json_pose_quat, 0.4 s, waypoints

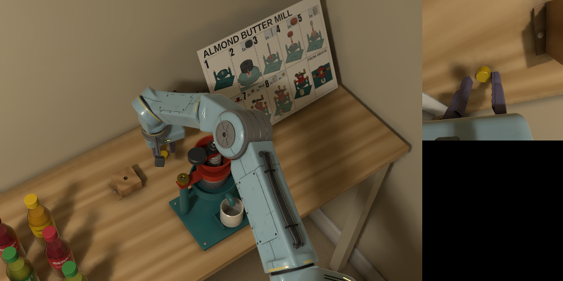R 712 -40 827, 0 -1 -100, 19 98 -1, 36. Base. Camera -136 358 2062, 51 -35 -79, -55 -83 1
{"arm": {"position": [0.712, -0.040, 0.827], "rotation": [0.001, 0.094, 0.996, -0.003], "gripper": 0.036}, "base": [0.000, 0.000, 0.000]}

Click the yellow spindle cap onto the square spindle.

{"arm": {"position": [0.711, -0.045, 0.815], "gripper": 0.031}}
